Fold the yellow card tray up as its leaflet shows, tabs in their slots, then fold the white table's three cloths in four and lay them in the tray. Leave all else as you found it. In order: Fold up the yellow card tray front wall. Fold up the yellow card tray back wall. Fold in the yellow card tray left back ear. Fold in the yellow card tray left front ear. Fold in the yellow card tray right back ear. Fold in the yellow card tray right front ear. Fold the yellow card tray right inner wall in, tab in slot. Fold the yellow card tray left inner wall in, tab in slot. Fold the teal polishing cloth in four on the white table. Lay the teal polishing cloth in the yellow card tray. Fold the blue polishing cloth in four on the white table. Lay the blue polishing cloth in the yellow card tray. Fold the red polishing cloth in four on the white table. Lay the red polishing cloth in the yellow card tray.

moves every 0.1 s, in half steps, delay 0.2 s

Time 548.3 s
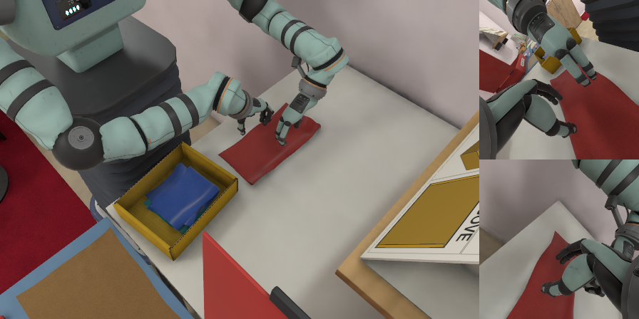C555 R508686406499600500579501562050t512508604i518571605m504570605e432629348 L529686399500600501566499575049t512492604i518430605m503430605e507646475

R505510512 L486510491
R505508509 L488510492
R501504504 L490504495
hold
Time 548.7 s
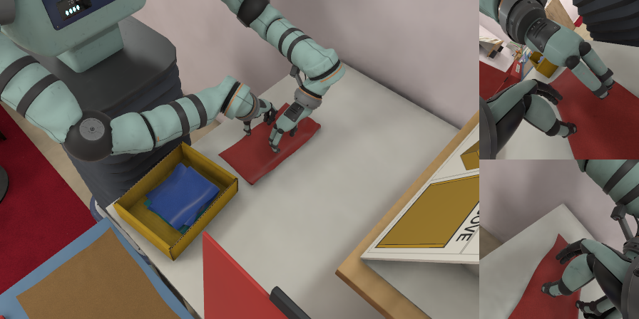C555 R511689409500600500575500566050t512508604i518571605m504570605e434630353 L526690396500600500571500571049t512492604i518430605m503430605e506647472

hold
hold
R499502498 L500500500
R499506498502500499500 L500504500
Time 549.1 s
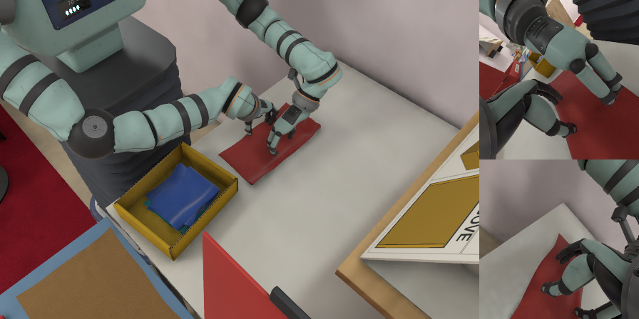C555 R511690409500600500575500566050t512508604i518571605m504570605e434631354 L525691396500600500570500571049t512492604i518430605m503430605e505648472

R499506498 L499506498498500501500
R499504498502500496500 L497506500
R497506500 L498506501
R496506498 L500506500500500500500
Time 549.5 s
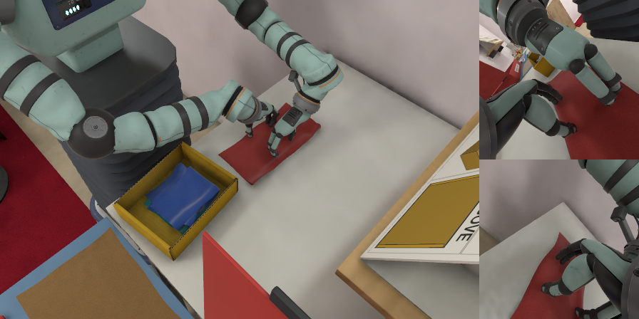C555 R512692409501600501575499566050t512508604i518571605m504570605e434631354 L526692395499600499570501571049t512492604i518430605m503430605e505648471

R496504498502500499500 L499506498
R497504500 L497504500
R497504500 L496502501
R497502500 L497502500
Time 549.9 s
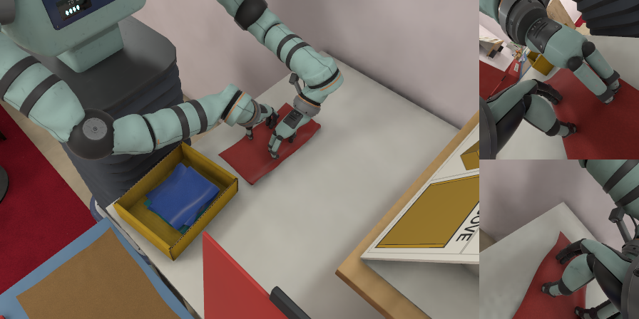C555 R512694409502600502575497566050t512508604i518571605m504570605e433633355 L526694395499600499571502571049t512492604i518430605m503430605e504648470

hold
L497500500
hold
hold
Rt500506500i500495500m500495500 Lt500494500i500505500m500505500
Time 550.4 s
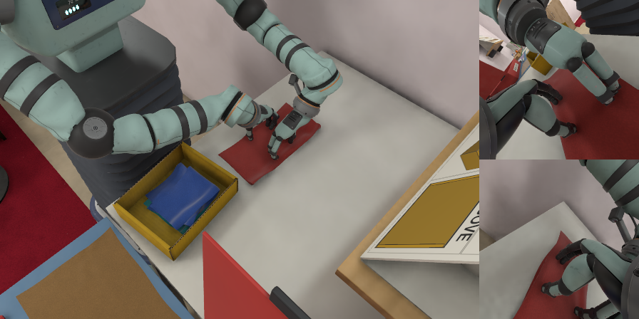C555 R512695409502600502575497566050t513508604i518571605m504570605e433633355 L526695395499600499571501571050t512492604i518430605m503430605e504648470

hold
R497502500i500495500m500495500 Lt500494500i500505500m500505500
Rt500505500i500495500m500495500 L497500500498500501500t500495500i500505500m500505500
Ri500495500m500495500 Lt500495500i500505500m500505500
Rt500505500i500495500m500495500 Li500505500m500505500
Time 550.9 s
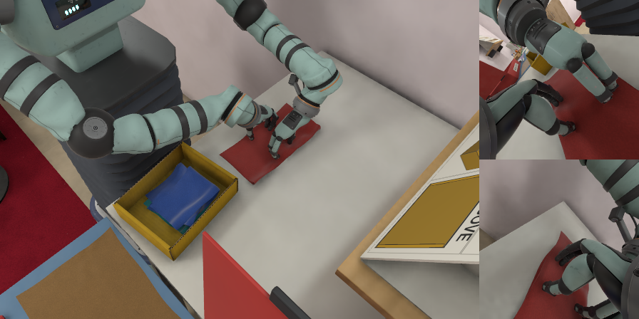C555 R512695409502600502575497566042t513510604i518566605m504565606e433633356 L526695395499600499571501571041t512489604i518434605m503435605e504648470

Ri500495500m500494500 Lt500496500i500505500m500505500
Rt500505500i500495500m500494500 Lt500495500i500505500m500505500
Rt500505500i500494500m500494500 Li500505500m500505500
Rt500505500i500494500m500494500 Lt500495500i500505500m500505500
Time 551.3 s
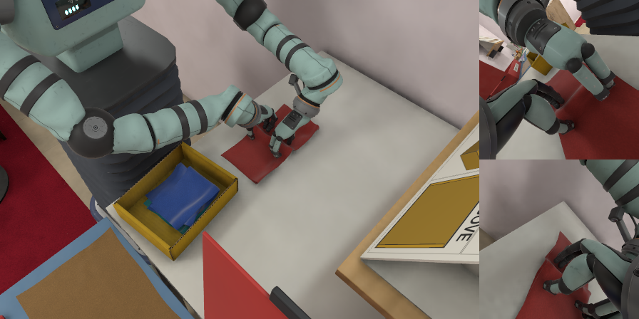C555 R512695409502600502575497566034t512513604i518560605m504559606e434633356 L526695395499600499570502571032t512486604i518441605m504441605e504648470

Rt500505500i500494500m500494500 Lt500495500i500505500m500505500
Rt500505500i500494500m500494500 Lt500495500i500505500m500505500
R496502501t501506500i500494500m500494500 Lt500495500i500505500m500505500
Rt501506500i500494500m500494500 Lt500494500i500505500m500505500
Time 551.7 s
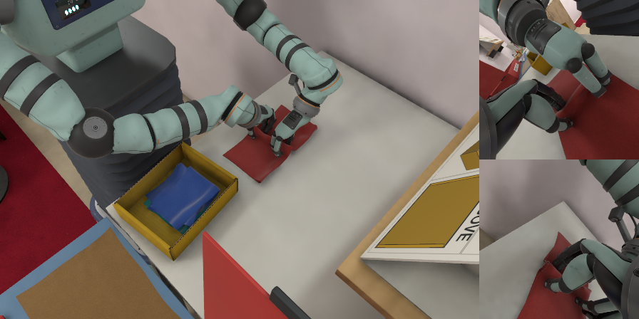C555 R512695409502600502575497566024t512516604i518553606m504551606e434633356 L526695395499600499570502571022t512482605i518446605m504447605e504648470

Rt501506500i500494499m500494499 Lt500494500i500506500m500505500
Rt500506500i500493499m500494499 Lt500494500i500506500m500505500
Rt500506500m500494500 Lt500494500i500506500m500505500
Rt500507500i500495500m500495500 Lt500493500i500507499m500505500
